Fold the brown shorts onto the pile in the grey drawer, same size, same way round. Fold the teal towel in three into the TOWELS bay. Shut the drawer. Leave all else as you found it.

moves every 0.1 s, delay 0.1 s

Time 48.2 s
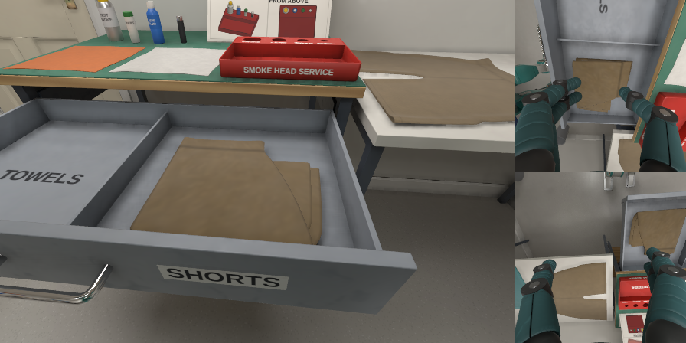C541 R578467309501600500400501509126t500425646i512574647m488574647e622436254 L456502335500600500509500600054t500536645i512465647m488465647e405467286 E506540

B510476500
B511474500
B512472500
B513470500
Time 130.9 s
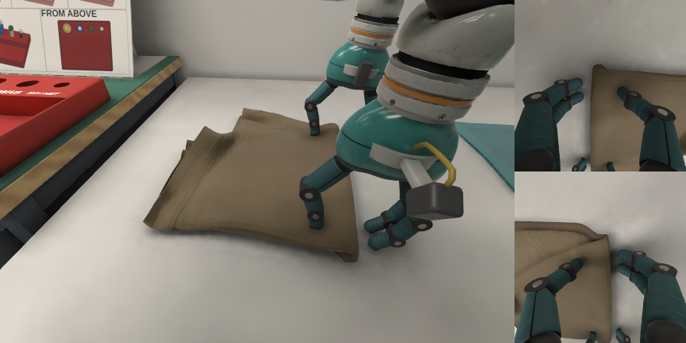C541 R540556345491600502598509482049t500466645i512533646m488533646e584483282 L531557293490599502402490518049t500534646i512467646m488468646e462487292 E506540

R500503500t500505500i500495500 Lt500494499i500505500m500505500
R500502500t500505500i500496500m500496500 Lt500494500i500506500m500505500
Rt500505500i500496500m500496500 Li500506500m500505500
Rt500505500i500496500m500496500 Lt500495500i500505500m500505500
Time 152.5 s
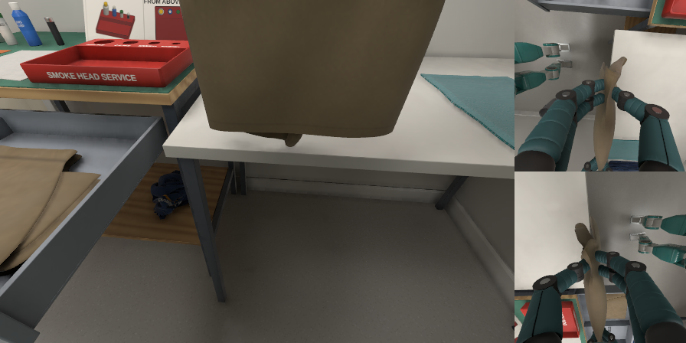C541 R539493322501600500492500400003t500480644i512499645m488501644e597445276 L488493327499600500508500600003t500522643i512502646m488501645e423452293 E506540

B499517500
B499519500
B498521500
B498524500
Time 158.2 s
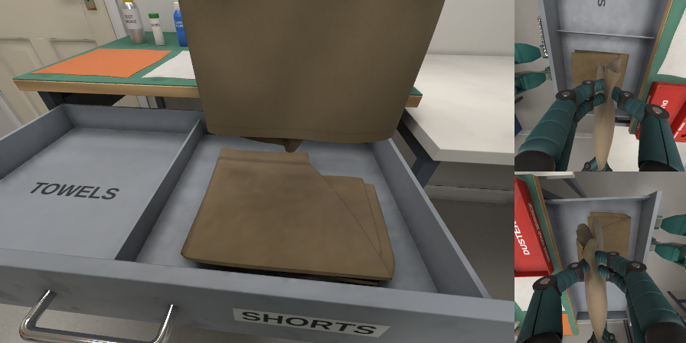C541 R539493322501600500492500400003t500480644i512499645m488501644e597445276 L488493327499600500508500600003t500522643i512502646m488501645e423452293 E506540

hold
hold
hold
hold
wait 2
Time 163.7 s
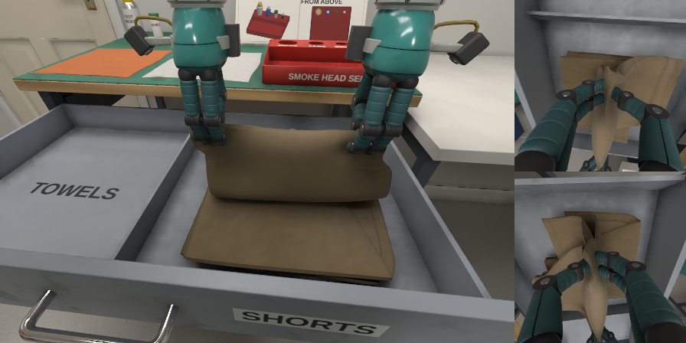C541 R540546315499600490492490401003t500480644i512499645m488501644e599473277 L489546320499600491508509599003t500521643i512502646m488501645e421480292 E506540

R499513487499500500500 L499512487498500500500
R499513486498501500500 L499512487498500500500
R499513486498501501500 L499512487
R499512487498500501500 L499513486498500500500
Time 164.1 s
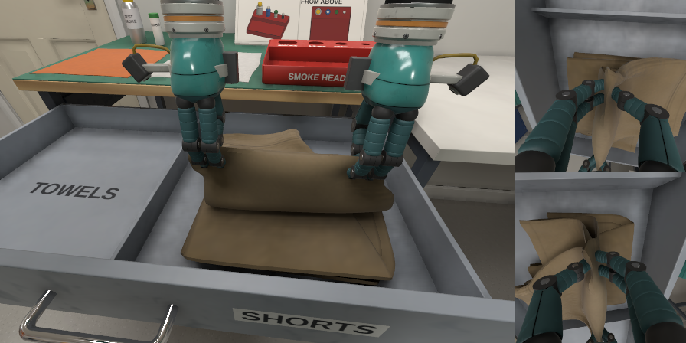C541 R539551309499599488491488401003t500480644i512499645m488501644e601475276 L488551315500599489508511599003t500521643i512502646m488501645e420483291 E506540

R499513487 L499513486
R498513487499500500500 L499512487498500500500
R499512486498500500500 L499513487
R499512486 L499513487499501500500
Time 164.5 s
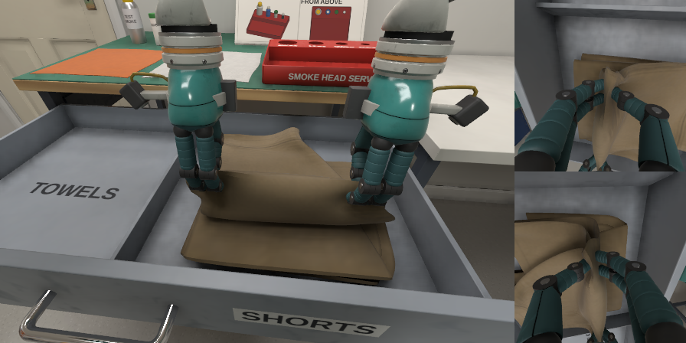C541 R539557303499599486491486401003t500480644i512499645m488501644e602479275 L488557308499599486508514599003t500521643i512502646m488501645e419487289 E506540

R499513487498500500500 L499512486498501500500
R499513487 L499513486498500501500
R499512487498500501500 L499513487
R499509489 L500509490499500500500
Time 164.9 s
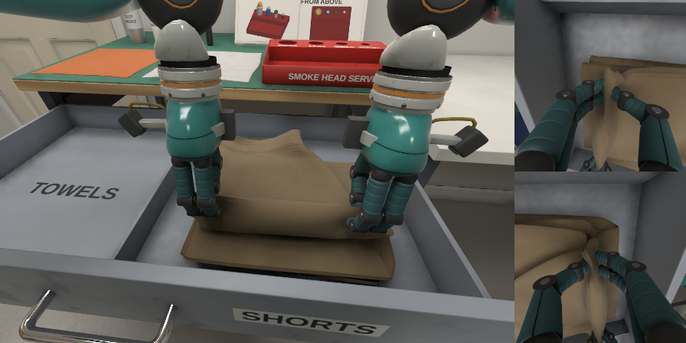C541 R538563297498599483492483402003t500480644i512499645m488501644e603483273 L488563302498599484509516598003t500521643i512502646m488501645e418491288 E506540

R499507492 L500507492
R500504496 L500504496499500500500
hold
R500500500
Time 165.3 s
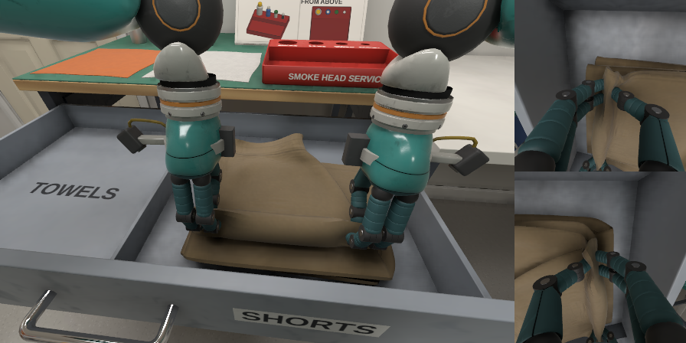C541 R538565295498599483492483402003t500480644i512499645m488501644e603484273 L488565300498598483509517598003t500521643i512502646m488501645e418492288 E506540

hold
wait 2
R500501497499500500500 L500501497
R499503495 L499503494499500500500
R499504493499501499500 L499504493
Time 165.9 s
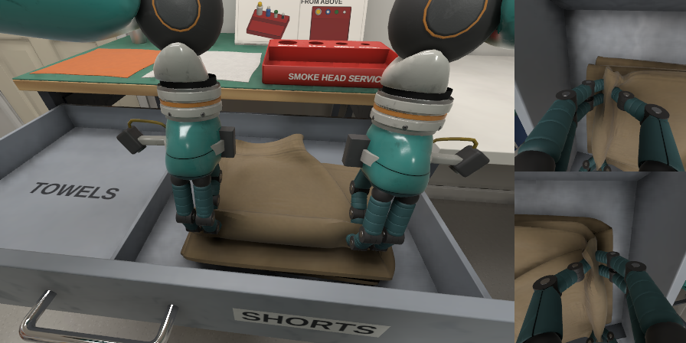C541 R538565294498598482492482402003t500480644i512499645m488501644e603484273 L487565299498598482509518598003t500521643i512502646m488501645e418492287 E506540

R499503493 L499504494499500500500
R500503494499500500500 L499504494
R500504494 L499504494499500500500
R500503496499500500500
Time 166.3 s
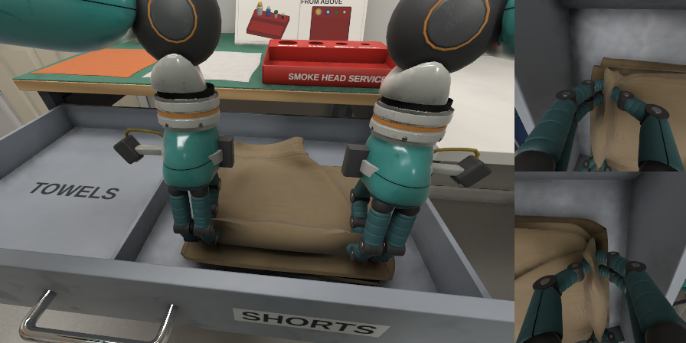C541 R538567291499598482491482402003t500480644i512499646m488502645e603485272 L487567296499598481509519598003t500521643i512502646m488501645e417493287 E506540

L500501498
hold
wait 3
R500500500500500500500
hold
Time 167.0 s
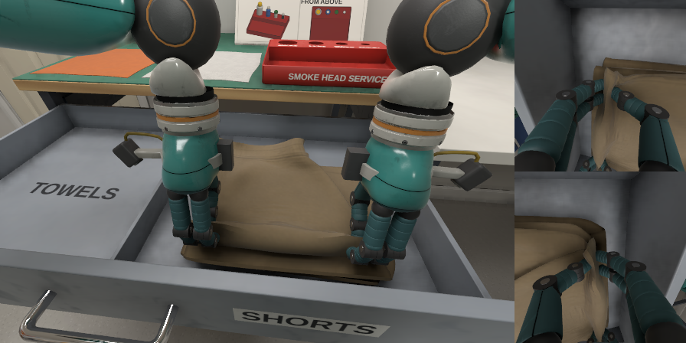C541 R538567291499598482491482402003t500480644i512499646m488502645e603485272 L487567296499598481508519598003t500521643i512502646m488501645e417494287 E506540

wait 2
Rt500521491i500484490m500486492 Lt500480492i500516490m500515491
Rt500512496i500497496m500498497 Lt500488497i500502496m500502497
Rt500500501i500516500m500515501 Lt500499501i500483500m500483501
Rt500493502i500523501m500521502 Lt500505502i500480500m500479501
Rt500491502i500524501m500522501 Lt500508503i500476501m500476501
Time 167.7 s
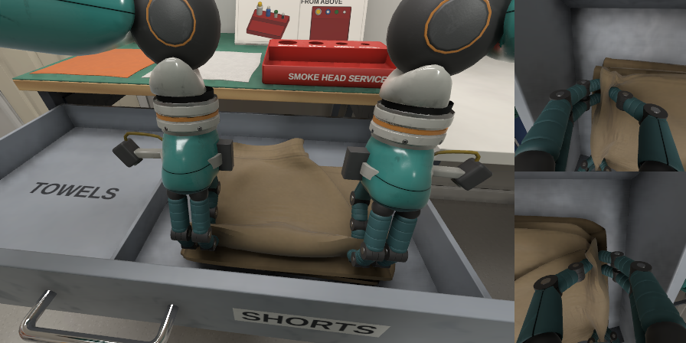C541 R538567291499598482491482402016t500480644i512512646m488514646e603485273 L487567296499598481509519598015t500521644i512489646m488489646e417494287 E506540

Rt500491502i500517501 Lt500508502i500482501
Rt500493501i500507500m500506500 Li500491500m500492500
Ri500501500m500501500 Lt500506501i500498500m500498500
Rt500496501m500499500 Li500501500m500501500
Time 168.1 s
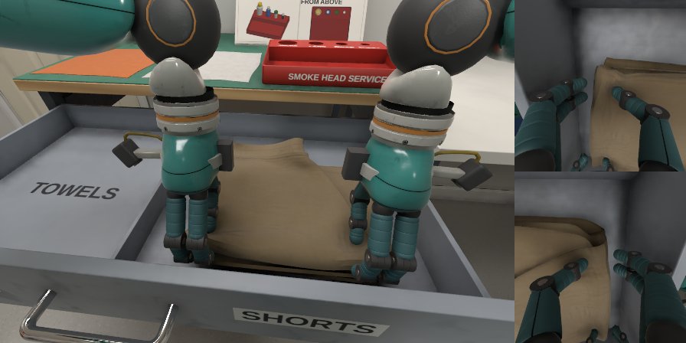C541 R538567291499598482491482402037t500473645i512526646m488527646e603485273 L487567296499598481509519598035t500526645i512474647m488474646e417494287 E506540

Lt500505501
Ri500499500m500499500
hold
hold
Rt500498501
hold
hold
hold
hold
Rt500498500
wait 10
Rt500499500
hold
Rt500499501
hold
hold
hold
hold
hold
hold
hold
hold
hold
Rt500498500
hold
hold
hold
R500495500499500500500 L500495501
R500487500 L499487502
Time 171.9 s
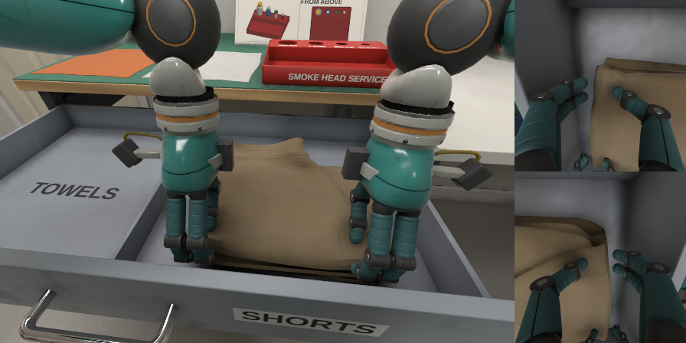C541 R538566291499598481491481402036t500473646i512526646m488526646e603485273 L487566296498598481509519598036t500528646i512474647m488475646e417493287 E506540

R500478501499500500500t500499500 L499477502
R501472502t500501500 L499471502t500499500
R501472505501500500500 L496470507502500500500t500497499
R501475511502500500500 L492473511503500500500
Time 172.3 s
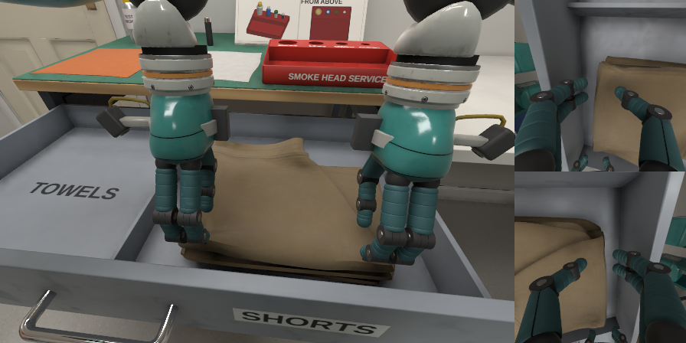C541 R538555292499598482491482402036t500473646i512526646m488526646e605479273 L486554297499598482509518598038t500529646i512474647m488475646e415487288 E506540

R501478514503500500500 L490475515503500500500
R501478515504500500500 L489475516503500500500t500499500
R501479514504500500500 L489474516504500500500t500499500
R501479514504500499500 L489475515504500500500
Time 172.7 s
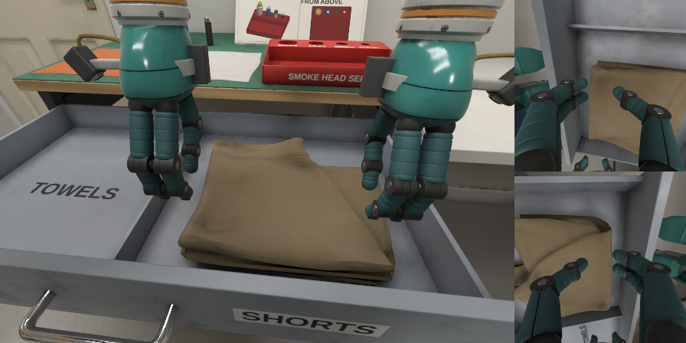C541 R538545299498599487491487401036t500473646i512526646m488526646e605473274 L482543304499599488508512599036t500527645i512474647m488475646e410480288 E506540

R502480517504500499500 L489476516504500500500
R502482520504500500500 L490477518504500500500
R502485523503500500500 L490477520503500499500
R502486525503500499500 L491478520503500499500
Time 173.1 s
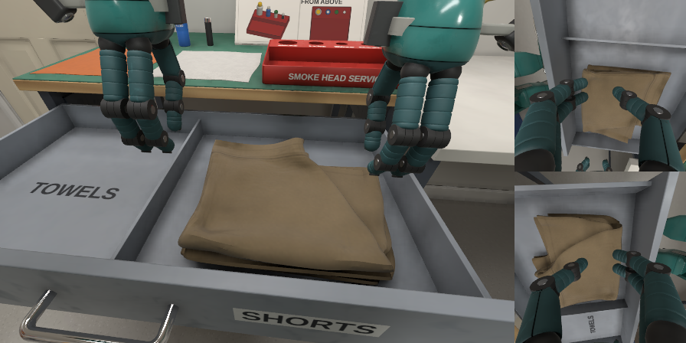C541 R539537307499600492491492401036t500473646i512526646m488526646e604469275 L477532312500600493509507599035t500527645i512474647m488475646e407473287 E506540

R502487525503500499500 L490478520503500500500
R502487525503500500500 L491478521503500500500
R503487525503500500500 L491478521503500500500
R503487524503500500500 L491479520502500500500
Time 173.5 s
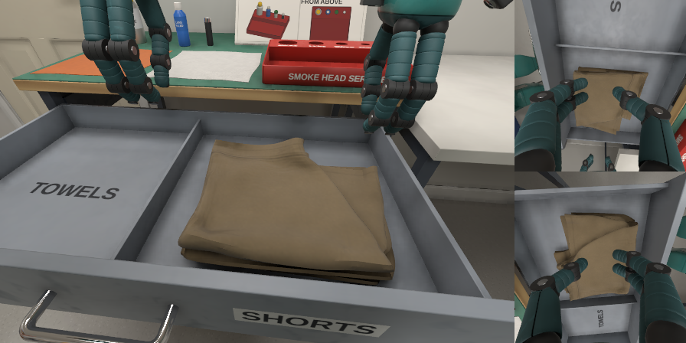C541 R540531318500600496491496400036t500473646i512526646m488526646e601466277 L473523321500600498508502600035t500527645i512474647m488475646e406468287 E506540

R502489520 L493482516502500500500
R501493514502500499500 L495488511502500500500
R500496508 L497494506
hold
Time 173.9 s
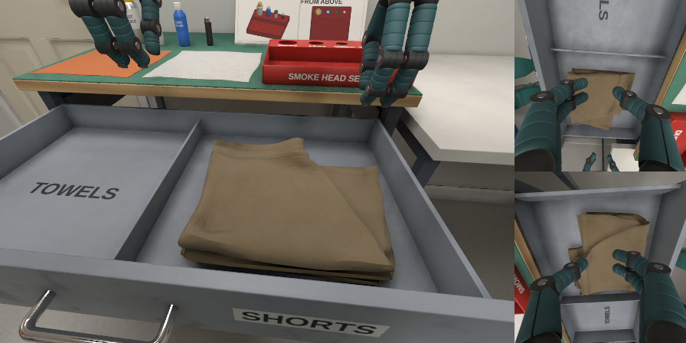C541 R541527325500600499491499400036t500473646i512526646m488526646e599464278 L470517326500600500508500600035t500527645i512474647m488475646e406465287 E506540

hold
hold
R496504502501500500500t500509500i500492500m500492500
R490509504502500500500t500503499i500499500m500499500
R484514506503500500500t500511496i500492498m500492498
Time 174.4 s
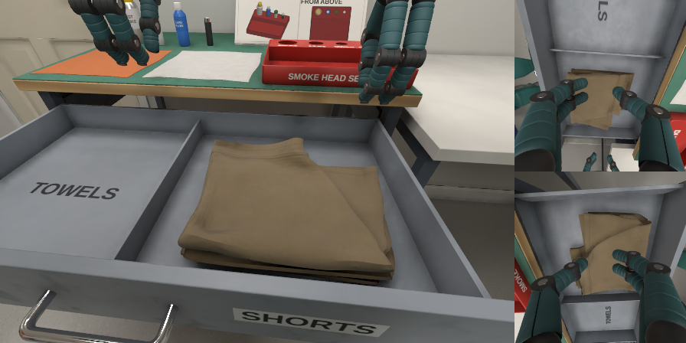C541 R539528326500600500491500400028t500477646i512522646m488523646e597465279 L470517326500600500508500600035t500527645i512474647m488475646e406465287 E506540

R479517509505500500500t500505500i500495500m500496500
R478518510506500500500t500503501i500496501
R477518509506500500500t500501502i500497501m500498501
R477518509505500500500t500502501i500497501m500496501
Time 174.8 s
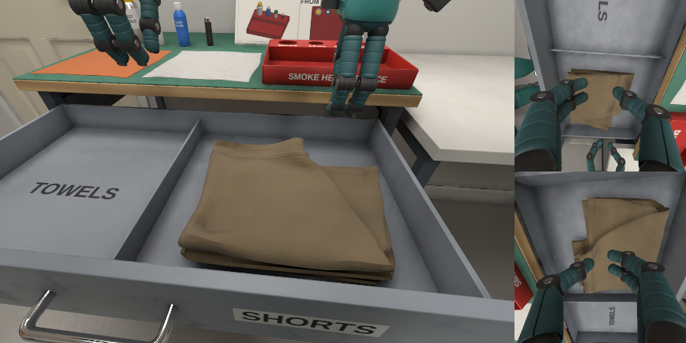C541 R531535329500600507491507401019t500482645i512518647m488518646e589469282 L470517326500600500508500600035t500527645i512474647m488475646e406465287 E506540

R478519510505500500500t500505498i500495498m500496499
R478518510505500500500t500514494i500489496m500489496
R478518509506500500500t500500501i500499500m500499500
R478519509506500499500t500496502
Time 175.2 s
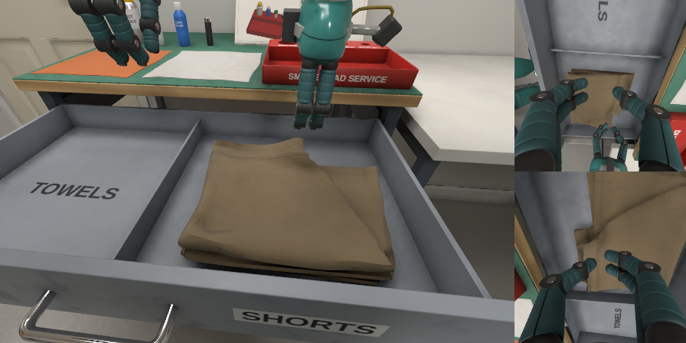C541 R521543334501599515491515401002t500491642i512510644m488511644e580474284 L470517326500600500508500600035t500527645i512474647m488475646e406465287 E506540

R480520509505500499500
R485523507503500500500
R491527504
R494529503i500501500
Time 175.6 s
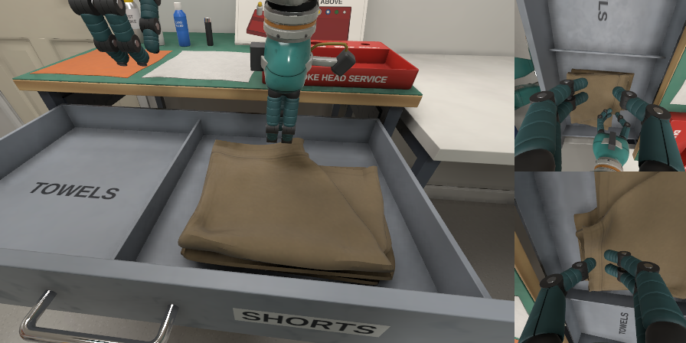C541 R513553337502598520491520402012t500485645i512514646m488514646e572480284 L470517326500600500508500600035t500527645i512474647m488475646e406465287 E506540

R494528502
R494523502
R496517501
R498509501
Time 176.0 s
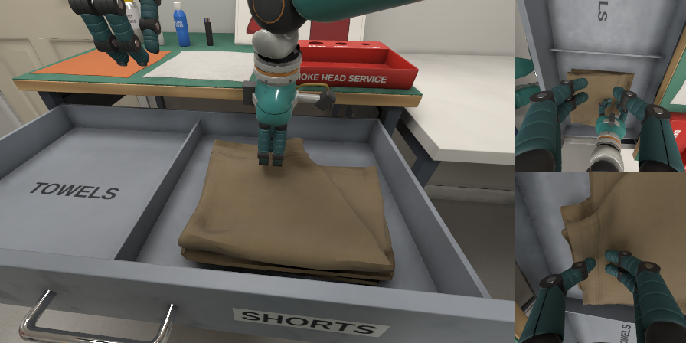C541 R511563338502598520492520402013t500485645i512514646m488514646e568485284 L470517326500600500508500600035t500527645i512474647m488475646e406465287 E506540

hold
hold
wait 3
R501500501
R503500502
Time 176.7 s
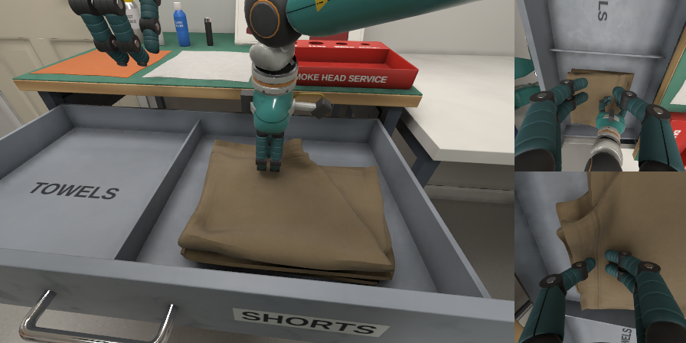C541 R510566338501598521492521403013t500485645i512514646m488514646e567487283 L470517326500600500508500600035t500527645i512474647m488475646e406465287 E506540

R505501503
R505501503
R505501503
R505500503
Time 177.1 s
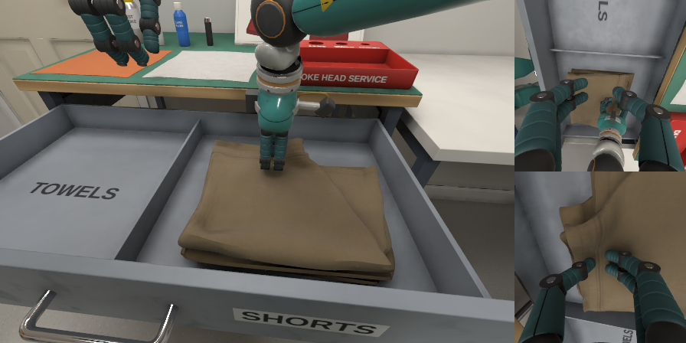C541 R512566340501598521492521403013t500485645i512514646m488514646e568487283 L470517326500600500508500600035t500527645i512474647m488475646e406465287 E506540

R505501503
R505501503
R505501503
R506501503
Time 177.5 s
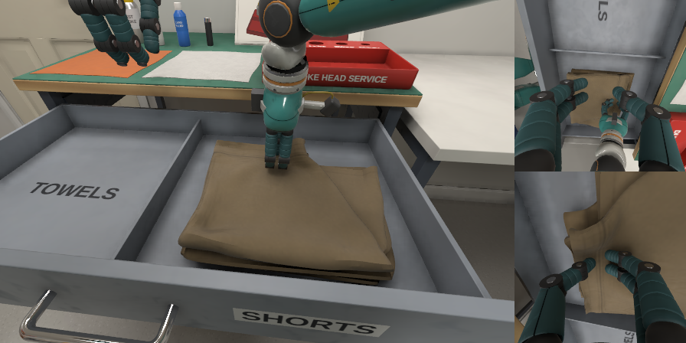C541 R514566341501598521492521402013t500485645i512515646m488514646e569487283 L470517326500600500508500600035t500527645i512474647m488475646e406465287 E506540

R506501503
R506501503
R505501504
R505501504
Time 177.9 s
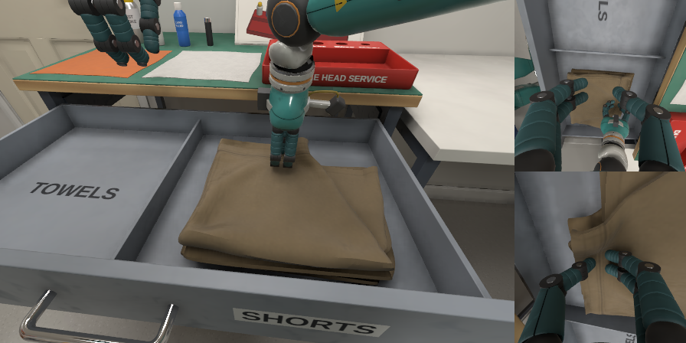C541 R517566342501598520491520402013t500485645i512515646m488514646e570487283 L470517326500600500508500600035t500527645i512474647m488475646e406465287 E506540

R505501503m500500501
R506501503i500499501
R506501503
R506502503
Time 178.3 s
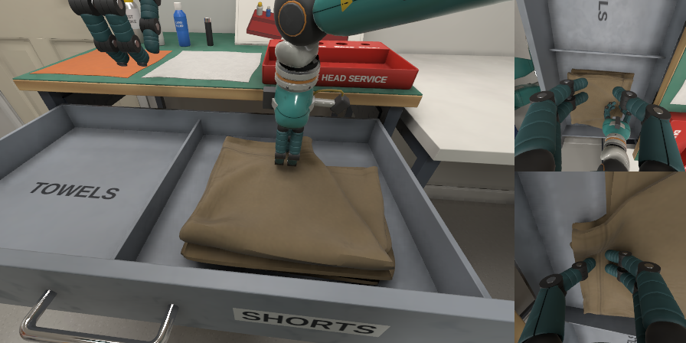C541 R519566343501598520492520402013t500485645i512515647m488514647e571487283 L470517326500600500508500600035t500527645i512474647m488475646e406465287 E506540

R505502503m500501500
R505501503
R506501503
R506501503i500500499
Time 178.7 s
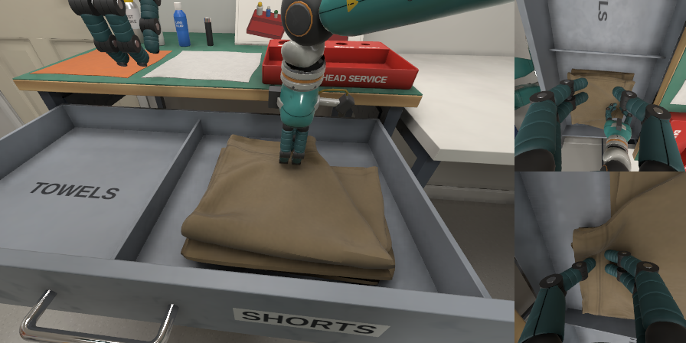C541 R521566345501598520492520402012t500485645i512514647m488514647e572487283 L470517326500600500508500600035t500527645i512474647m488475646e406465287 E506540

R505501503
R505501503m500501500
R506501503
R506501503
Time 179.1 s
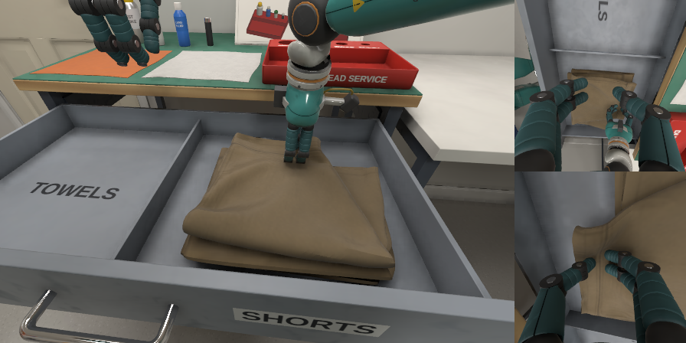C541 R523567346501598520492520402012t500485645i512514646m488514647e573487283 L470517326500600500508500600035t500527645i512474647m488475646e406465287 E506540

R505501503t500499500m500501500
R505501503
R505501503
R505501503t500499501
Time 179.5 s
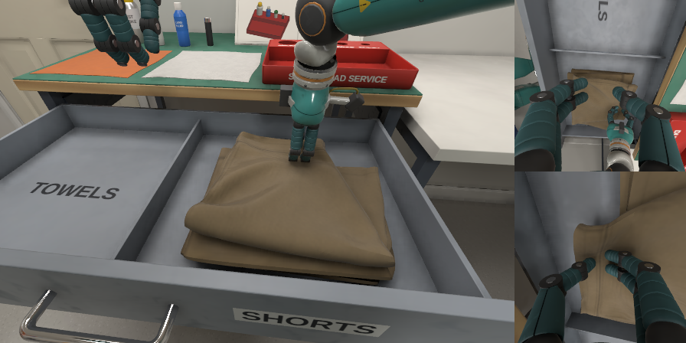C541 R526567347501598520492520402013t500485645i512515646m488515647e573487283 L470517326500600500508500600035t500527645i512474647m488475646e406465287 E506540

R505501503
R506501503
R506501503
R505501503
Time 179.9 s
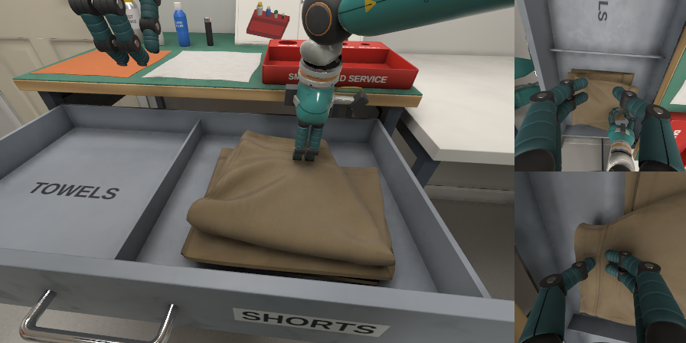C541 R528567348501598520492520402014t500484646i512515646m488515647e574487283 L470517326500600500508500600035t500527645i512474647m488475646e406465287 E506540

R505501503
R506501503
R506501503
R506501504
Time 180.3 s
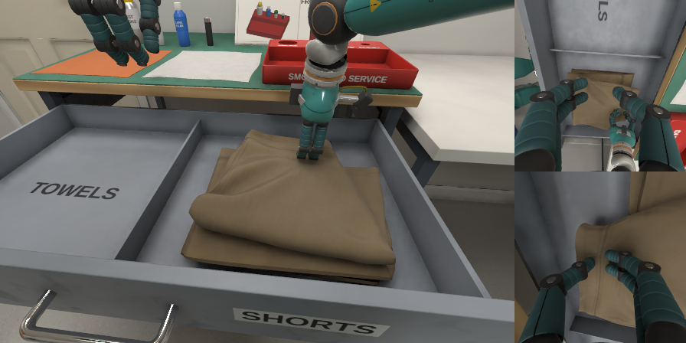C541 R530567349501598520491520402014t500484646i512515646m488515647e574487283 L470517326500600500508500600035t500527645i512474647m488475646e406465287 E506540

R506501504
R505501503i500499500
hold
Rt500500499
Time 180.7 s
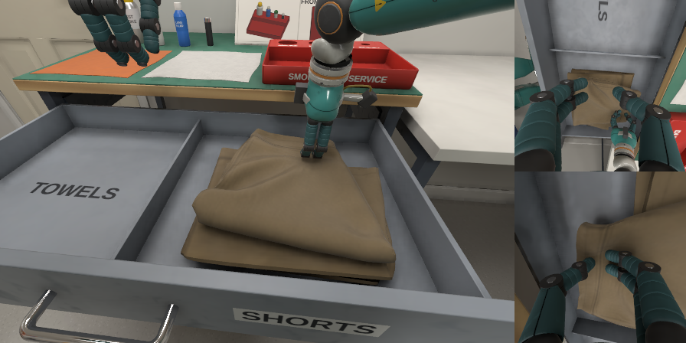C541 R532567350501598520491520402014t500484645i512515646m488515647e575487282 L470517326500600500508500600035t500527645i512474647m488475646e406465287 E506540

hold
Ri500499501
hold
R500501500
R498501499
R497501499501500499500m500500501
R495501498
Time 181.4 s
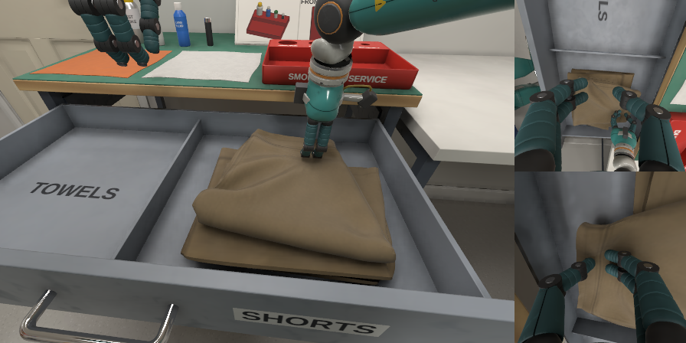C541 R531567350502598520491520402013t500484645i512514647m488515646e575487282 L470517326500600500508500600035t500527645i512474647m488475646e406465287 E506540

R494501497500500500500i500500499
R493501497
R492501497m500501500
R493501497
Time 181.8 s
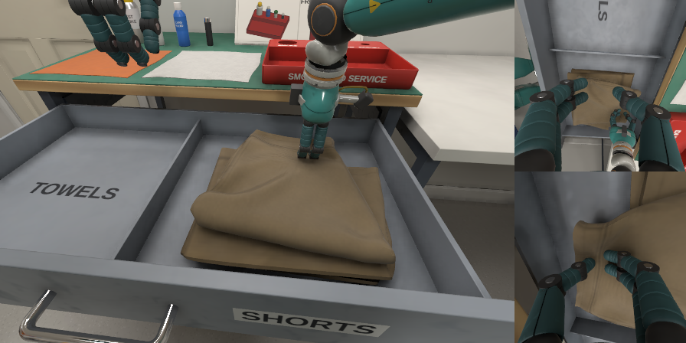C541 R529567349502598521491521403012t500484645i512513646m488514647e574487283 L470517326500600500508500600035t500527645i512474647m488475646e406465287 E506540

R494501497i500501501
R494500497i500502501
R494500497m500502500
R494501498
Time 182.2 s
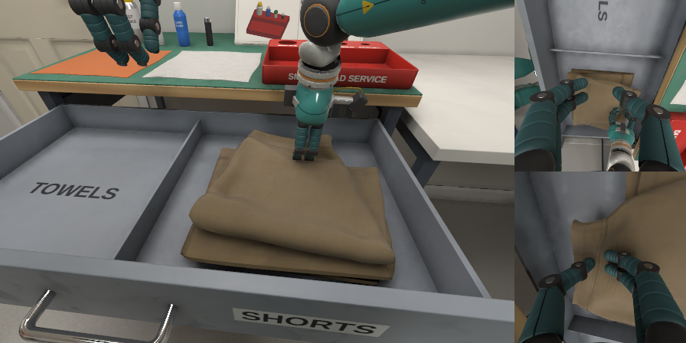C541 R527567348502598521491521403013t500484645i512514646m488514647e573487283 L470517326500600500508500600035t500527645i512474647m488475646e406465287 E506540

R494501498
R495500498m500502500
R495500497i500502501
R495501497
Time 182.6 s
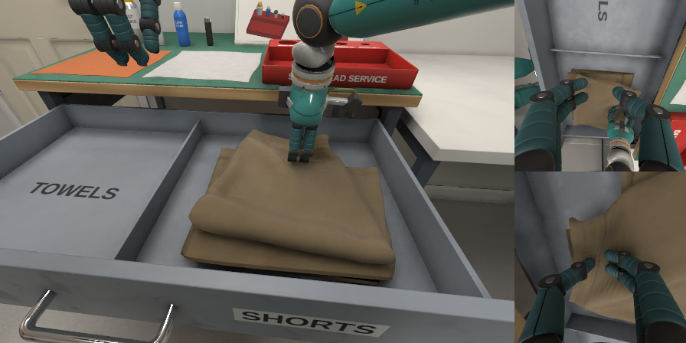C541 R524567347502598521491521403013t500484645i512514647m488514646e572487283 L470517326500600500508500600035t500527645i512474647m488475646e406465287 E506540

R495501498
R494500498
R494500497m500502501
R494501497
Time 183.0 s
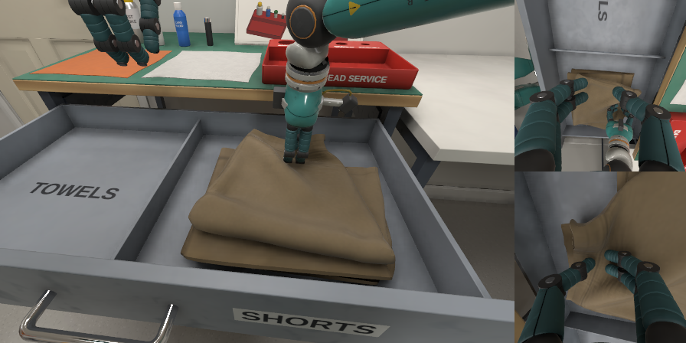C541 R522567346502598521491521403013t500484645i512514647m488514646e571487283 L470517326500600500508500600035t500527645i512474647m488475646e406465287 E506540

R494501497i500502500
R494501497
R494501497
R495500498i500503501m500502502
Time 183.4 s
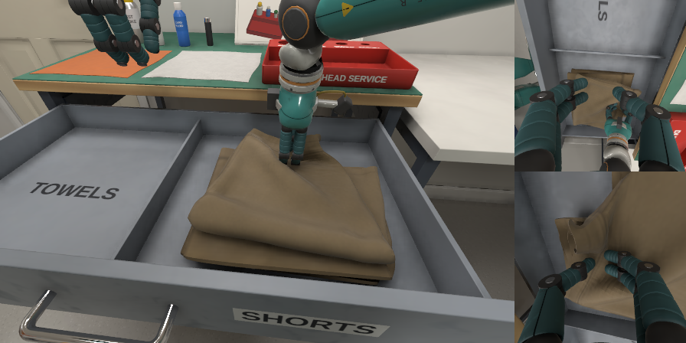C541 R520567345502598521491521403013t500484645i512513646m488514646e570487283 L470517326500600500508500600035t500527645i512474647m488475646e406465287 E506540

R495501498
R494501497i500504501
R494501497m500503501
R494501497m500504501
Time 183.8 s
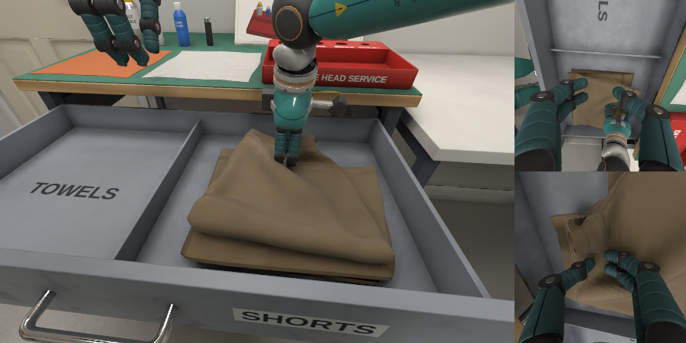C541 R518567344502598521492521403012t500484645i512514646m488513647e569487283 L470517326500600500508500600035t500527645i512474647m488475646e406465287 E506540

R494501497
R494501497i500504502m500505501
R495501497
hold
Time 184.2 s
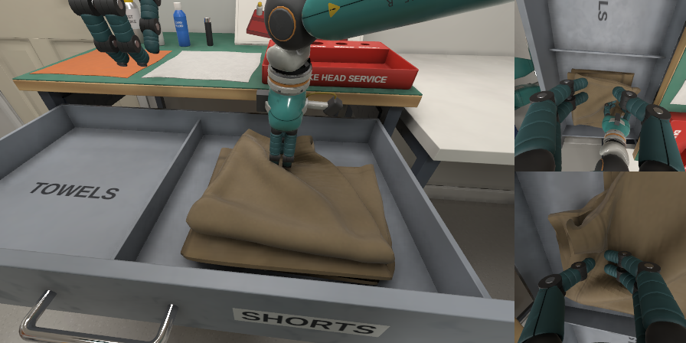C541 R516567343502598521491521403012t500484645i512514646m488513646e568487283 L470517326500600500508500600035t500527645i512474647m488475646e406465287 E506540

Ri500505502m500505501
Rm500505502
hold
Rm500505502
R499501499500500500500m500506502 L500501500t500505500i500495500m500494500
R499498499 L503504501t500514500i500487500m500486500e502498501
R499495499i500505502 L505507502t500521500i500479500m500479500
R500490500m500505501 L508511502t500525500i500474500m500475500
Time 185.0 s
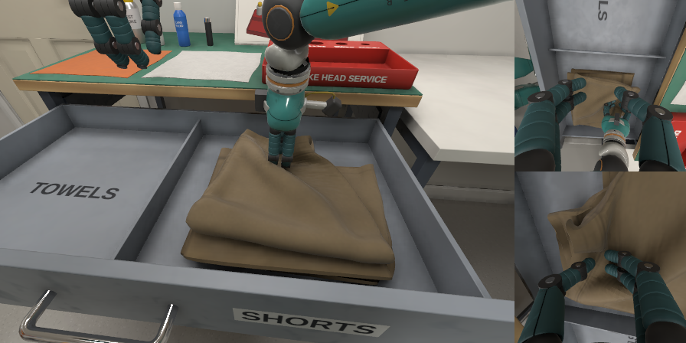C541 R515566343502598521492521403014t500484645i512515647m488516647e568487283 L471518326500600500508500600052t500535646i512467647m488466647e407465287 E506540

R500487500 L511514502t500527500i500474500m500473500
R501486500i500500499m500500499 L512516503i500479500m500477500
R501485500i500497499m500496499 L511516503t500512500i500486499
R501485500 L511516502t500508499
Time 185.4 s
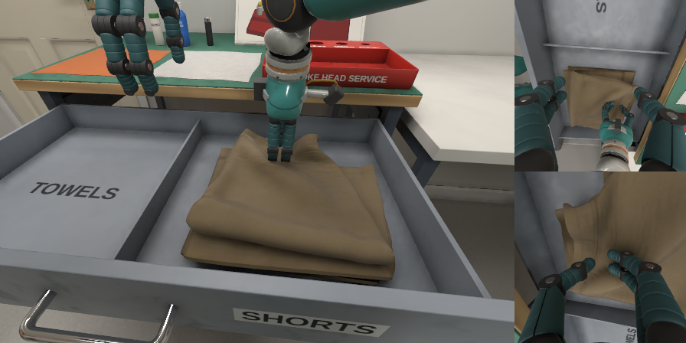C541 R516561342502598521491521403017t500484645i512518648m488518647e570483284 L476524328500600500508500600111t500564646i512437647m488436647e411469289 E506540

R500486499i500497499e503488502 L511516502
R503488498499500500500 L510515503
R505489496 L510513502t500500499
R509492492498500500500 L507511501t500499500
